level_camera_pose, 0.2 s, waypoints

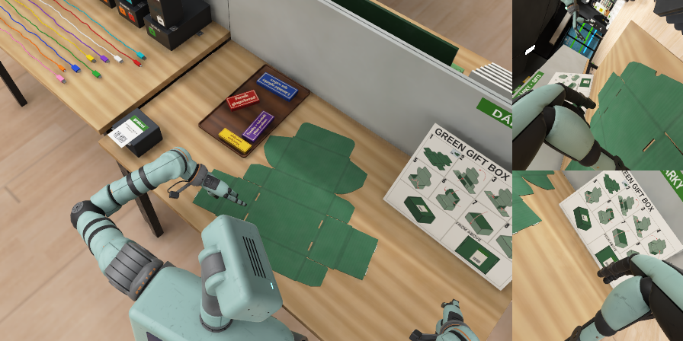R 426 1163 281, 0 100 0, 48 0 88, 81, tips 13 -10 103, 18 89 104, 3 90 105. L -88 1240 658, 38 93 5, -84 32 43, 61, tips 13 11 103, 13 -89 104, 5 -37 63. Base. Camera 1356, -1 85 52, 100 1 0
R606791320500600500548500588081t500500500i500500500m500500500 L478810415538593505416532543061t500500500i500500500m500500500 B500500500

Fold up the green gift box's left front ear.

L472811409533594492416533542061i499500500
